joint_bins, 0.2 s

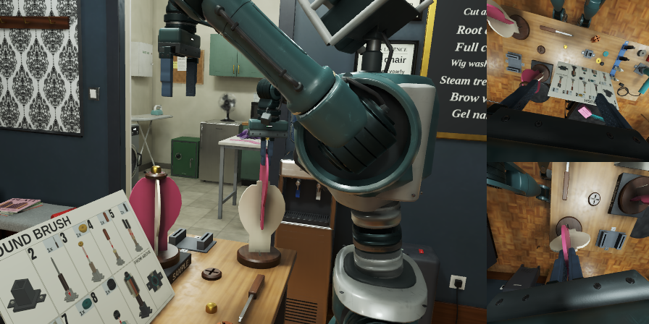R joints 127 82 -114 139 -78 95 -53, 287 -297 1124, 0 -2 -100, 94 34 0, 6. L joints 132 17 -100 83 -51 98 -115, 415 40 1320, 0 0 -100, 0 100 0, 110. Torso joints 498. Base. Camera 59 831 1333, 25 -95 -18, -96 -26 5

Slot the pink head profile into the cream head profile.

126 129 104 131 108 112 128 0 128 128 128 128 128 128 128 255 128 128 128 128
